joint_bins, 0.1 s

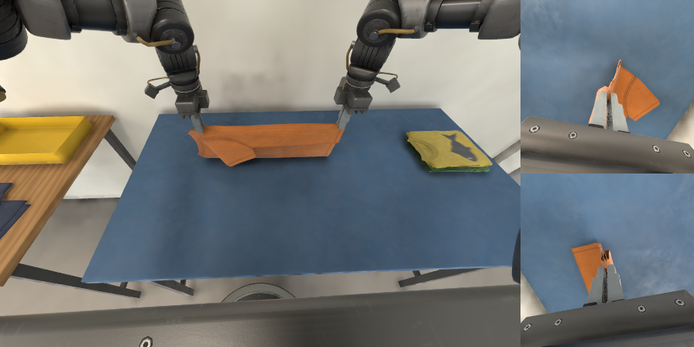R joints 119 26 -125 84 -71 27 55, 595 -280 986, 1 0 -100, -100 0 -1, 4. L joints 118 11 -124 81 -66 31 68, 598 156 986, 1 0 -100, 100 0 1, 4. Torso joints 678. Base. Head -3 53. Camera 125 -4 1366, 61 -3 -80, -5 -100 0

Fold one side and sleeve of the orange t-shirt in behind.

127 132 130 137 130 122 133 9 126 131 130 137 129 121 134 7 128 128 128 128 128 128
